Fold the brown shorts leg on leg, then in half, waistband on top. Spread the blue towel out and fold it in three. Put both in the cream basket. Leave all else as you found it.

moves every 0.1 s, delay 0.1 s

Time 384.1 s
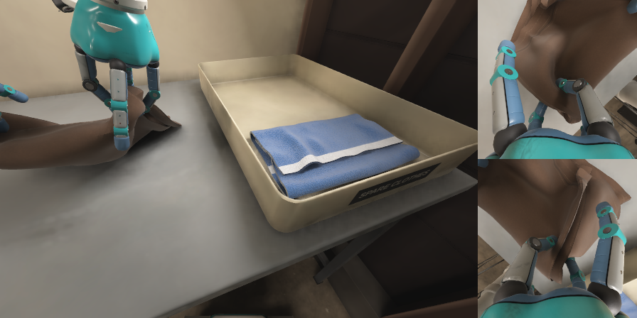C543 R456535311469595499589530534006t500491624i575500622m500511622r424500622e540466294 L417534298525595518591471528004t500506622i579500621m500489621r421500621e358446246 E500543

hold
hold
R500487508501500499500 L500487508501500501500e504492502
R501475517502500499500 L501476516501500502500e505488503
R501471520503500499500t500516490i501500500m500480488 L501471519501499502500
R501471519503501499500t500514492m500484491 L501472519501499502500
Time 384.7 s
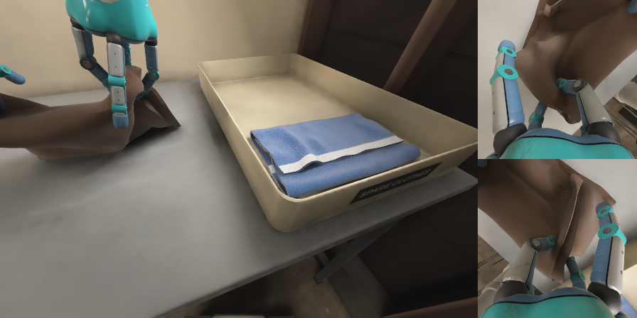C543 R456528316469595501589528535006t500491624i575500622m500511622r424500622e539463294 L417527303523595519592472528004t500506622i579500621m500489621r421500621e359443247 E500543

R500472519502500499500 L501472519501500503500
R501472520502500499500 L501472519501500503500
R501472519502500499500 L501472520501500502500
R501471519503500499500 L501472519502500502500
R503472518504500500500e495494498 L503472517503500502500
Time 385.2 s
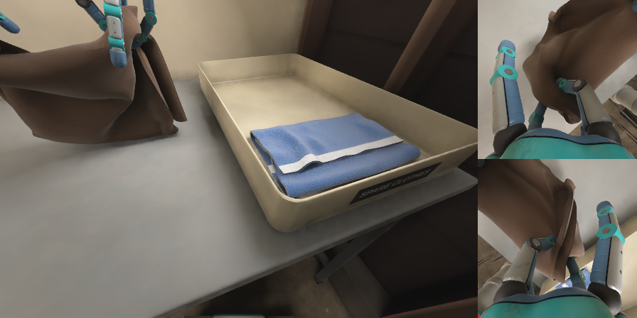C543 R456513327471596504590525535006t500492624i576500622m500511623r424500622e536458292 L417512314520596521593475528004t500506622i579500621m500489621r421500621e362439250 E500543

R505472516505500501500 L505473516504500502500
R507473516505501501500 L506473516505500502500
R507473516505500501500 L506473516505500502500
R506473515505500502500 L506473516505500502500
R506473515505500502500 L506474516505499502500
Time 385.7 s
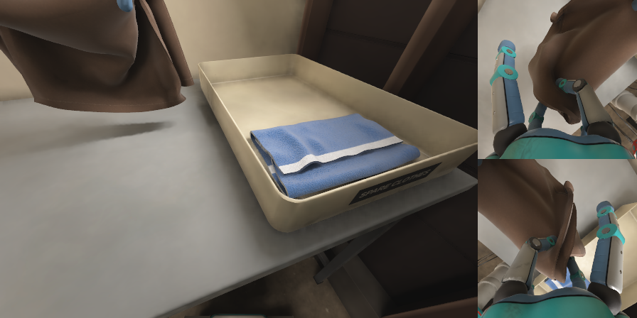C543 R459499337470594513590524537006t500492624i576500622m500511623r424500622e535453291 L420498324516594528594476526004t500506622i579500621m500489621r421500621e366434253 E500543

R507473516505500502500 L506473515505499502500e509489505
R506474514505500501500 L505475514505500502500e509490505
R504484508 L504484508e505494503
R501494502
L499498499
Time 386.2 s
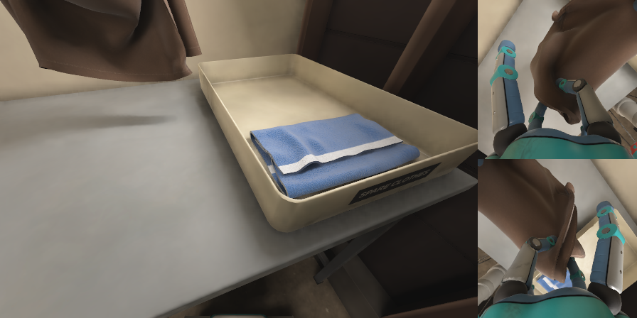C543 R462489344468593519589523539006t500492624i576500622m500511623r424500622e535448290 L423487331514593535594477525004t500506622i579500621m500489621r421500621e370430256 E500543

hold
Rt500515491m500482489
Rt500518489m500478486
Rt500520487m500475483
Rt500522485m500473480
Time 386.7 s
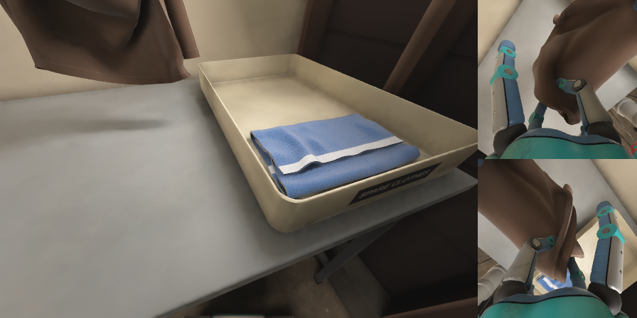C543 R461489344468593519589523539006t500492624i576500622m500511623r424500622e535448290 L423487331514593535594477525004t500506622i579500621m500489621r421500621e370430256 E500543

Rt500524483m500470477
Rt500526480m500468473
hold
hold
hold
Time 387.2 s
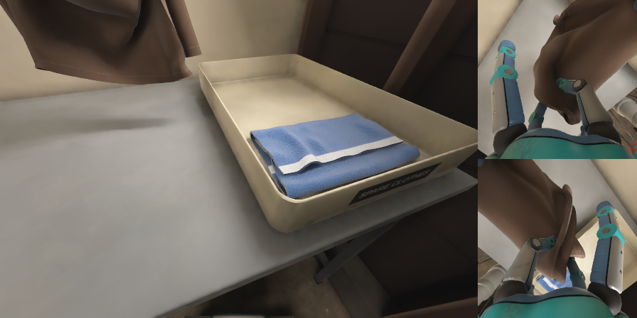C543 R461489344468593519589523539005t500492623i576500622m500511622r424500622e535448290 L423487331514593535594477525004t500506622i579500621m500489621r421500621e370430256 E500543

Rt500525481
hold
hold
hold
hold
